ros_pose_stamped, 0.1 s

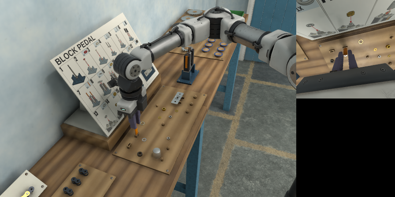R 705 107 63, 1 -1 -100, 1 -100 1, 16. Camera 354 624 643, 39 -69 -61, -89 -45 -7
pose: {position: {x: 0.7049, y: 0.1070, z: 0.0634}, orientation: {x: 1.000, y: 0.006, z: 0.004, w: 0.004}}
gripper: {position: 0.0159}

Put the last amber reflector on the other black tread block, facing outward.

pose: {position: {x: 0.7047, y: 0.1071, z: 0.0636}, orientation: {x: 1.000, y: 0.006, z: 0.003, w: 0.004}}
gripper: {position: 0.0070}
